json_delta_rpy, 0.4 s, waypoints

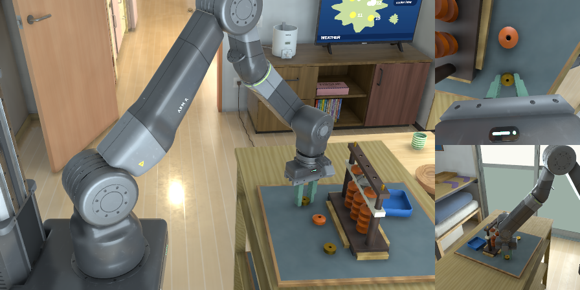R 524 233 827, 0 0 -100, -92 -40 0, 28. Base. Camera 285 -685 1534, 1 86 -51, 100 -1 0

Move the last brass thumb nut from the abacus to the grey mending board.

{"arm": {"position": {"x": 0.9, "y": -0.2, "z": -1.3}, "rotation": {"roll": 0.0, "pitch": 0.0, "yaw": 0.1}, "grip": 0.37}, "base": {"forward": -0.1, "left": 0.0, "turn_left": 0.0}}
